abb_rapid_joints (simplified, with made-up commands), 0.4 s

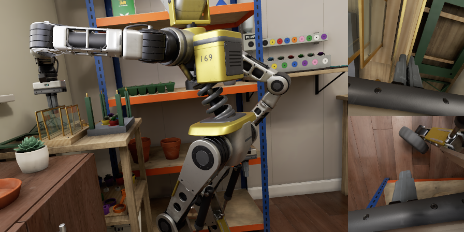R joints -58 10 4 100 -158 48 -150, -24 -270 528, -9 11 -99, 64 77 3, 0. L joints 104 49 -108 75 -80 85 -25, 527 334 946, 1 1 -100, 77 64 1, 3. Torso joints 380. Base. Camera -469 763 1033, 63 -76 -17, -77 -62 -10
T_ROB_R: MoveAbsJ [-57.6,10.3,4.4,99.5,-158.0,48.3,-150.2], v10, fine, tool0;
T_ROB_R: g_MoveTo 0.0;
T_ROB_L: MoveAbsJ [103.8,48.7,-108.4,75.2,-79.9,84.6,-25.5], v10, fine, tool0;
T_ROB_L: g_MoveTo 2.6;
Set_torso [379.7];
Set_base [0.0,0.0,0.0];

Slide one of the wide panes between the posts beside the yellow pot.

T_ROB_R: g_MoveTo 0.3;
T_ROB_L: MoveAbsJ [107.4,48.1,-107.4,73.8,-77.7,89.3,-26.1], v100, fine, tool0;
T_ROB_L: g_MoveTo 0.0;
